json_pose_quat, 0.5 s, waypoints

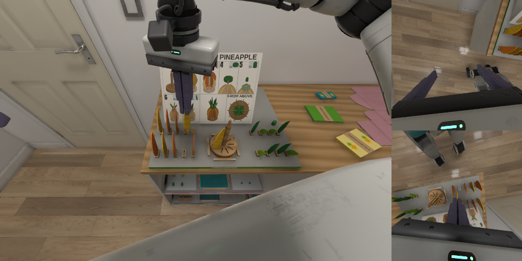R 409 -81 275, 1 0 -100, 61 79 1, 2. L 435 357 330, 0 0 -100, 0 -100 0, 128. Base. Head -18 52. Camera 141 -23 530, 58 -19 -79, -31 -95 0
{"right": {"position": [0.409, -0.081, 0.275], "rotation": [0.002, 0.320, 0.947, 0.002], "gripper": 0.002}, "left": {"position": [0.435, 0.357, 0.330], "rotation": [0.000, 1.000, 0.000, 0.000], "gripper": 0.128}, "base": [0.000, 0.000, 0.000], "head": [-0.313, 0.911]}

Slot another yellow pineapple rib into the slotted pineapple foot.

{"right": {"position": [0.423, -0.149, 0.273], "rotation": [-0.001, 0.749, 0.662, 0.000], "gripper": 0.000}}
